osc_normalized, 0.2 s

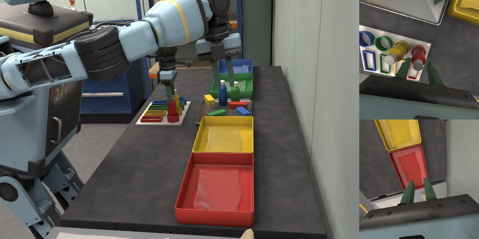R 604 -116 319, 13 -1 -99, 99 -4 13, 24. L 366 345 117, 0 2 -100, -3 -100 -2, 42. Base. Camera 632 -1043 618, -16 91 -39, 99 13 -8

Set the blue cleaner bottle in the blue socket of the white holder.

[0.000, 0.000, 0.000, 0.000, 0.000, 0.000, 0.57, 0.000, 0.000, 0.000, 0.000, 0.000, 0.000, 0.23, 0.000, 0.000, 0.000]
